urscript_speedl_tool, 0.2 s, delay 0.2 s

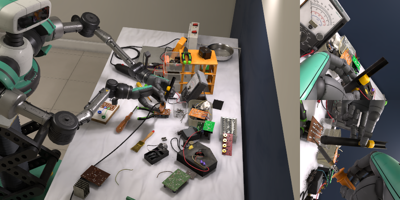R 80 1070 1392, 72 41 -56, 66 -18 73, 12, tips 19 37 123, 20 67 127, 3 62 127, -12 56 121, -27 57 109. L 112 1062 1491, 18 -4 -98, -95 -27 -16, 19, tips 15 -30 124, 24 -65 126, 6 -64 125, -10 -40 64, -22 -39 58. Base. Camera 1181, 2 59 80, 100 -4 0

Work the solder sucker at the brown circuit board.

speedl(in_tool([-0.004, 0.002, -0.001, 0.00, 0.00, 0.00]), a=5) # right
rq_move(254) # right
set_thumb([0.000, 0.000, 0.000]) # right
set_index([0.000, 0.000, 0.000]) # right
set_middle([0.000, 0.000, 0.000]) # right
set_ring([0.000, 0.000, 0.000]) # right
set_little([0.000, 0.000, 0.000]) # right
speedl(in_tool([0.000, 0.000, 0.000, 0.00, 0.00, 0.00]), a=5) # left
rq_move(243) # left
set_thumb([0.000, 0.000, 0.000]) # left
set_index([0.000, 0.000, 0.000]) # left
set_middle([0.000, 0.000, 0.000]) # left
set_ring([0.000, 0.000, 0.000]) # left
set_little([0.000, 0.000, 0.000]) # left
set_base([0.000, 0.000, 0.00])
